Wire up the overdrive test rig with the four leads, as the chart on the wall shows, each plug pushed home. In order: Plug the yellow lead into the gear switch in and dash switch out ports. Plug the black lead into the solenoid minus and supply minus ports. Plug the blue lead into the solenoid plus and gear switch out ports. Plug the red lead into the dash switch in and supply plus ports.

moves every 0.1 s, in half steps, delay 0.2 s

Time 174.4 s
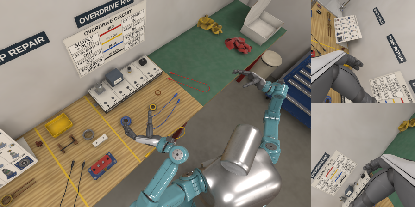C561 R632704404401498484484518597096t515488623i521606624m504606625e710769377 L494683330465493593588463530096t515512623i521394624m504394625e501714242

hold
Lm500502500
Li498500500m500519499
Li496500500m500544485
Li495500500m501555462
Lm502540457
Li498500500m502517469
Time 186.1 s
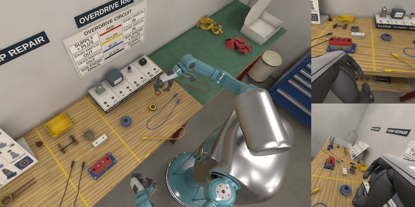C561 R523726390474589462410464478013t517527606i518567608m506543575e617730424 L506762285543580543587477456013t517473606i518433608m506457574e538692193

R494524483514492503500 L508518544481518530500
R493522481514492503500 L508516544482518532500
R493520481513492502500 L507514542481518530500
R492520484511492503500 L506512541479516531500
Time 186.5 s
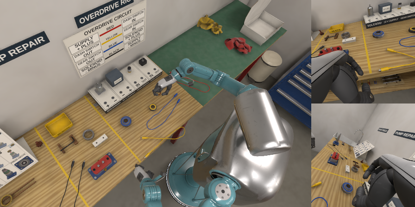C561 R522730387474591469412464470013t517527606i518567608m506543575e616731423 L507766293531591528584487447013t517473606i518433608m506457574e529693198

R493520485511492503500 L505512539477514531500
R495520484511494503500 L507510538477514531500e438508571
R494520483511494503500 L506510536477512531500e439508577
R494520483511494503500 L506510534476512529500e445512586
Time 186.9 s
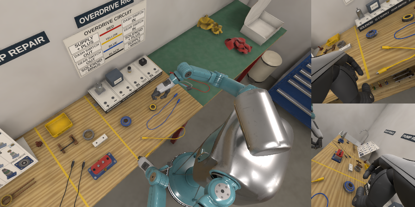C561 R520735383474593476414466461013t517527606i518567608m506543575e614732421 L508769302510599509578498438013t517473606i518433608m506457574e514696213

R493520485511492503500 L506512534475512527500e449516592
R493518485511492503500 L505512532473510528500
R496518486511494503500 L506510529473508528500
R496518486511494503500 L507510526473508528500
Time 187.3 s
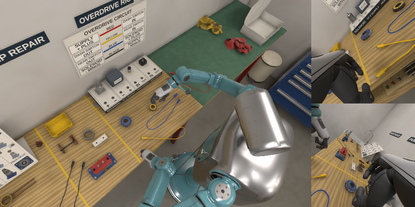C561 R519739380473595482417468455013t517527606i518567608m506543575e613732420 L509771308492599493574502432013t517473606i518433608m506457574e505698227

R496520486511494503500 L506512525472508527500e478510610
R494520487509494504500 L503512524470506528500e487508616
R496520486509494504500 L503510524470504528500
R495524484512492504500 L506514522474504523500
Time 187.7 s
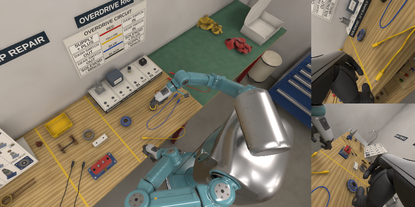C561 R518743377472595489420470448013t517527606i518567608m506543575e611734418 L509773313469591473569502428013t517473606i518433608m506457574e498702255

R494534475518488506500 L504518521482502513500
R493540474520488506500 L502520518490500506500
R495534480517490504500 L500516512
R497522488511494503500 L500510504
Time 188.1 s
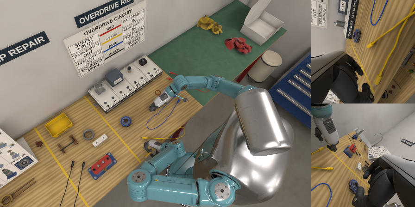C561 R516749374469595496425473440013t517527606i518567608m506543575e610735417 L509776317458582462568500426013t517473606i518433608m506457574e499705268

hold
R499504498 L500502500
R500500500
hold
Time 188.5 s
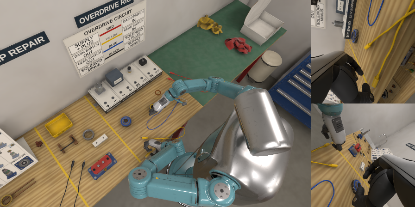C561 R516753372468595501427476436013t517527606i518567608m506543575e609736415 L509778318458582461568500426013t517473606i518433608m506457574e499706271

hold
L498504497500498500500
L495508496500494500500
L493516493500488500500e502506508
L491524494500482500500e504504518
L492528495500484500500e505508516
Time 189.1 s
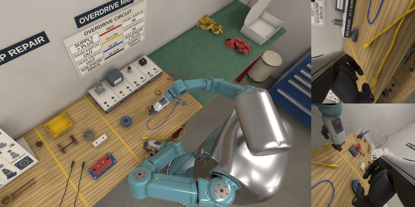C561 R516753372468595501427476436013t517527606i518567608m506543575e609736415 L509779317459582460570500428013t517473606i518433608m506457574e500707271

L496530498500490500500e506514513
L499528498
L499520498
L500512500
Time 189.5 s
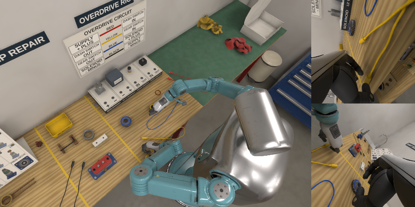C561 R516753372468595501427476436013t517527606i518567608m506543575e609736415 L508785316463582456576500436013t517473606i518433608m506457574e500709274

R500500500 L500508500
hold
hold
Lt501499501i500501501
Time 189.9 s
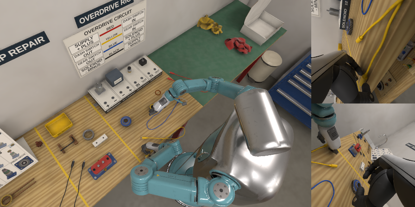C561 R516753372468595501427476436013t517527606i518567608m506543575e609736415 L507787316463582456577500436013t517473606i517434607m506457574e501710274

Lt501496501i501504501
Li500504501
Lt500496500i500504501
Li501505500
L503506498499500498500t500498499
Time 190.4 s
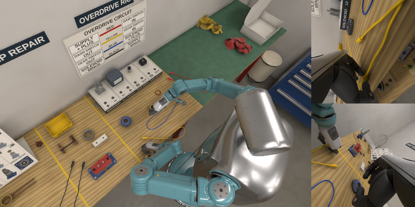C561 R516753372468595501427476436013t517527606i518567608m506543575e609736415 L507787316463582456577501436009t518470607i518436608m506457574e501710274

Lt500498500i501505500
Lt500498500i500505500
Lt500502500
Li500504501
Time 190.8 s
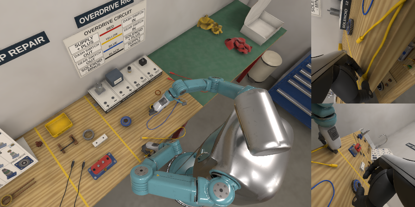C561 R516753372468595501427476436013t517527606i518567608m506543575e609736415 L507787316463582456577501436004t517467607i518440607m506457574e501710274

Lt500499499i500502500m500500499
Lt501493497i501505497m500500497
Lt501489495i502508495
R496500498501496502500 L501502497m500500497
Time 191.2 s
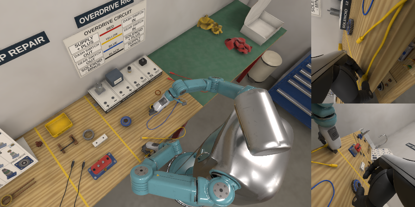C561 R516753372468595501427476436013t517527606i518567608m506543575e609736415 L507787316463582456577500436003t518467606i518442607m506457573e501710274

R493500493503492501500 L501498497499500498500i501508497m500500497
R490498495506486501500 L496492493501498494500m500500497
R486494497508478505500 L488486488505496490500t501492497m500500497
R485498483510472508500 L482484483508496486500t500496498i501505497m500500497
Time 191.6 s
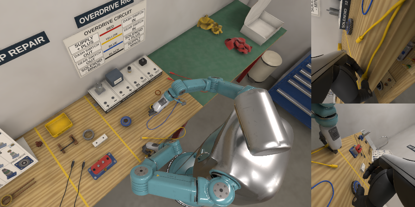C561 R515753371467594501431477431013t517527606i518567608m506543575e607735415 L507786315465583456577499436001t518465605i518442607m506456569e500709273

R483506464512468509500 L480486479508494483500t500498499i501503498m500500497
R480518449513468511500 L479490478507494484500m500500497
R481524442515468512500 L480494479504496488500t500497499m500500497
R482530440516468511500 L486498485503498493500m500499498
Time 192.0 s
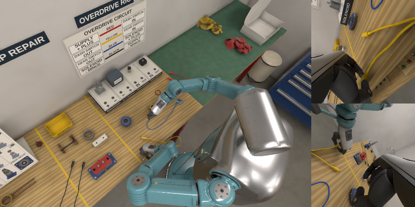C561 R511753366462592501447479418013t517527606i518567608m506543575e604734414 L504784312475588459579495439001t518466606i519442607m506456566e499705265

R484534444516468511500 L490498492502498496500t500496499i500504499m500499498
R486536450515468512500
R488536453515470512500 L497500499
R491536459517470513500 Li501505497
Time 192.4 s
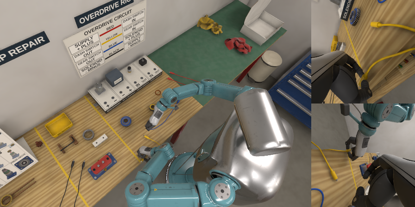C561 R507760353453588501472486405013t517527606i518567608m506543575e596735407 L502783309480590461580492440002t518466606i518442608m506455563e498702257

R491538463517470513500
R494538471516472511500
R495536477512474509500
R498534485508484505500
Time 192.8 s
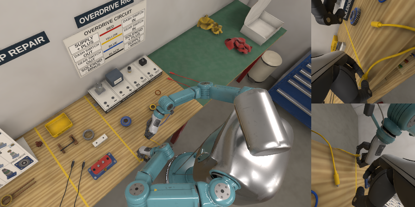C561 R505768345445583501494497400013t517527606i518567608m506543575e592736403 L502783309480590461580492440002t517466606i518442608m506455563e498703257

R499532491504494502500
R500520496
hold
hold
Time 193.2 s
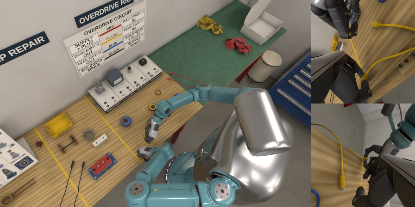C561 R504774342443582500501500400013t517527606i518567608m506543575e591737400 L502783309480590461580492440002t517466606i518442608m506455563e498703257

hold
hold
hold
hold
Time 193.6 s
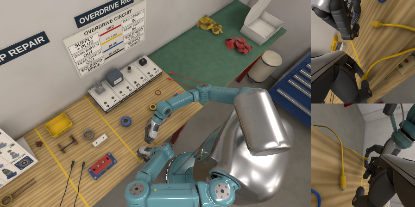C561 R504774342443582500501500400013t517527606i518567608m506543575e591737400 L502783309480590461580492440002t517466606i518442608m506455563e498703257

hold
hold
hold
hold
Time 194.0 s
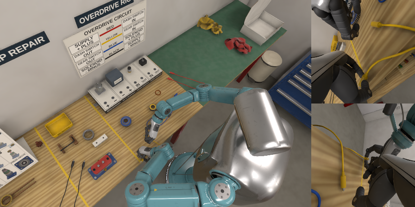C561 R504774342443582500501500400013t517527606i518567608m506543575e591737400 L502783309480590461580492440002t517466606i518442608m506455563e498703257

hold
hold
hold
hold
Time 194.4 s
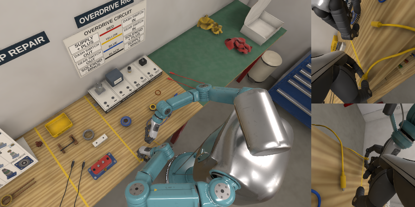C561 R504774343443582500501500400013t517527606i518567608m506543575e591737400 L502783309480590461580492440002t517466606i518442608m506455563e498703257

hold
hold
hold
hold
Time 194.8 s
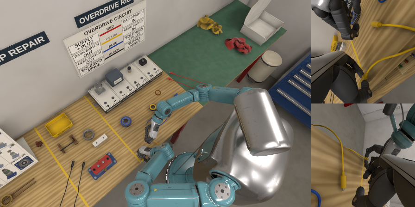C561 R504774343443582500501500400013t517527606i518567608m506543575e591737400 L502783309480590461580492440002t517466606i518442608m506455563e498703257

R504502502500504500500
R508506505500508500500
R508508505500516500500
R507508503500524500500
R506510501500530500500
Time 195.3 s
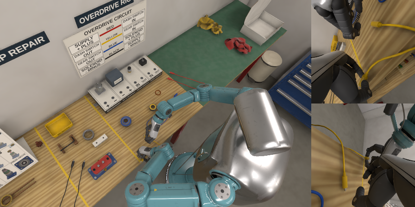C561 R505775343443582503495500400013t517527606i518567608m506543575e593738401 L502783309480590461580492440002t517466606i518442608m506455563e498703257

R504512500500534500500
R503512501500536500500
R502514499500536500500
R501518497500536500500
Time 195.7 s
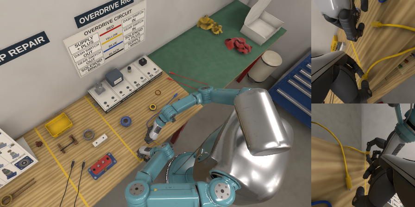C561 R506777344445582515475500403013t517527606i518567608m506543575e596741399 L502783309480590461580492440002t517466606i518442608m506455563e498703257

R501522497500534500500
R500528500500524500500
R500534500501512502500
R500530500501504502500
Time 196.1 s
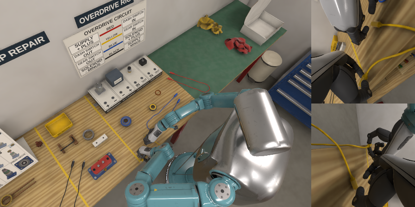C561 R506782344451582528451500413013t517527606i518567608m506543575e599749392 L502783309480590461580492440002t517466606i518442608m506455563e498703257

R500522500
R500514500
R500510500500500500500
hold
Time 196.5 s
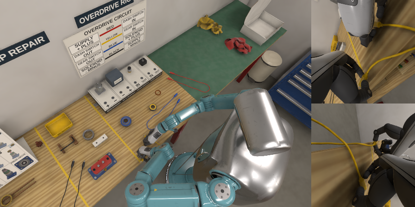C561 R506787344451582529449500414013t517527606i518567608m506543575e601750390 L502783309480590461580492440002t517466606i518442608m506455563e498703257

hold
Rt501502501i500498501
Rt501504501i500496501
hold
Rt501504500i501495500
Ri501495500 L500500500
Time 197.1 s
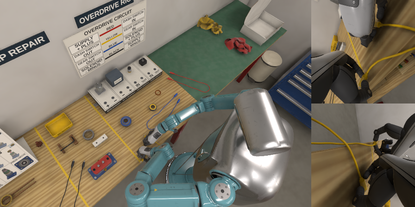C561 R506787344450582529449499414010t517529607i518565608m506543575e601751390 L502783309480590461580492440002t517466606i518442608m506455563e498703257

Ri501495500
Rt500502500i500495500
Rt500502500i500495500
Rt500503500
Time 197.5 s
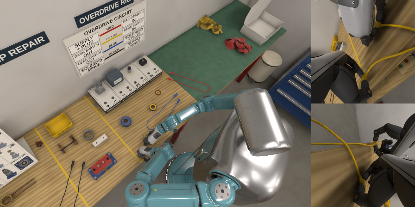C561 R506787344450582529449499414004t517532606i518560607m506543575e601751390 L502783309480590461580492440002t517466606i518442608m506455563e498703257

Rt500500499i500499499m500500499
Rt501504497i501496497m500500497
Rt502507496i502492496
Rt502508496m500500497 L500498500
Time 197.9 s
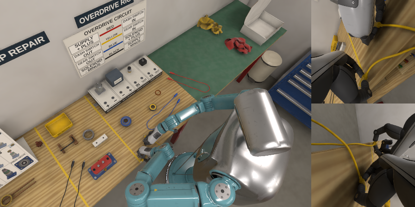C561 R506787344450582529449500414002t517534606i518558608m506543574e601751390 L502783309480590461580492440002t517466606i518442608m506455563e498703257

R502502503t501509496i501491496m500500497 L500494500
R503494505m500500497 L498488501
R506478510m500500497 L495474503
R510460520t501508496i502492496m500500497 L490456506
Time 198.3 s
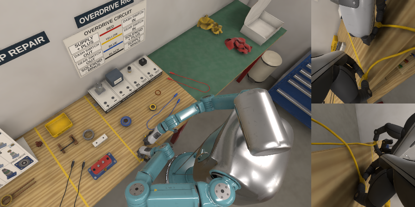C561 R506787344451582529449500414002t518534606i519558607m506543571e601751390 L502783309480590461580492440002t517466606i518442608m506455563e498702257

R517442539496502500500t500504498i501495498m500500497 L479432515502500499500
R523428561489504502500m500500497 L470414523
R528424572485504502500m500500497 L461406528503498498500
R531424577485504502500t501505498i501494498 L461404531504498495500
